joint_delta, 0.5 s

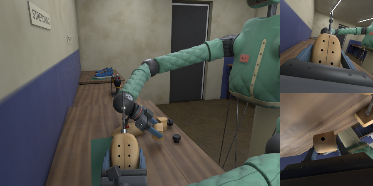R joints 76 18 -91 76 123 -98 -93, 721 70 72, -73 14 -67, -37 -91 21, 56. L joints 53 26 -31 42 -38 107 -90, 939 304 142, -26 -94 21, -96 26 -1, 85. Torso joints 726. Base. Camera 1052 787 460, -31 -91 -26, -95 32 -1

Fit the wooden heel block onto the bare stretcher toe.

R519438495363570454674490 L499501501505501497503490 T499 B500500500
